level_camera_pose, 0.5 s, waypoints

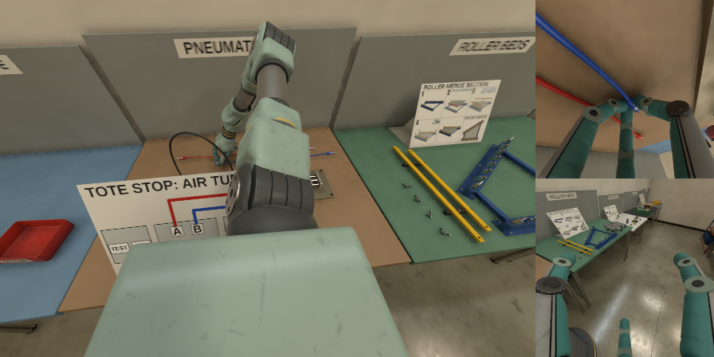R 327 132 -412, 79 35 50, 36 40 -84, 142, tips 0 -82 147, 71 41 147, -71 41 147. L -219 563 600, -41 91 -1, 10 3 -99, 6, tips 0 22 145, 4 -1 146, -6 0 147. Base. Head 85 49. Camera 579, 0 76 65, 100 0 0
R582533147579535550536540416142t500500500i500500500m500500500 L445641400459591499510503401006t500500500i500500500m500500500 B500500500 E500500

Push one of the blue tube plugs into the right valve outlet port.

L451618394487599497502498400016t500486494i478511484m523510483
